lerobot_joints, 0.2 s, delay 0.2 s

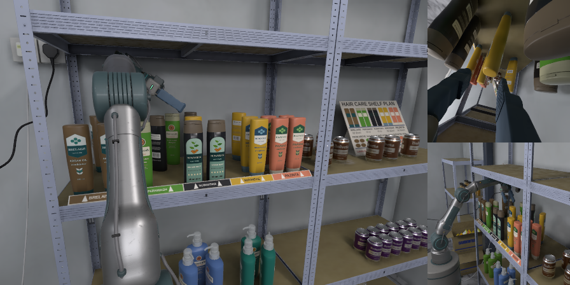R joints -4 27 55 -56 100 86, 605 -165 1266, -3 -82 -58, 100 -4 -1, 53. Torso joints 43. Base. Camera -298 -29 1333, 93 -28 -22, -29 -96 1
{"j1.pos": -3.6, "j2.pos": 26.5, "j3.pos": 54.7, "j4.pos": -55.5, "j5.pos": 99.8, "j6.pos": 85.8, "grip.pos": 59, "t1.pos": 43.5, "forward.pos": 0.0, "left.pos": 0.0, "turn_left.pos": 0.0}

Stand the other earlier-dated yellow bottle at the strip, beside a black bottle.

{"j1.pos": 2.0, "j2.pos": 25.9, "j3.pos": 57.3, "j4.pos": -46.4, "j5.pos": 95.4, "j6.pos": 84.9, "grip.pos": 59, "t1.pos": 43.5, "forward.pos": 0.0, "left.pos": 0.2, "turn_left.pos": 0.0}
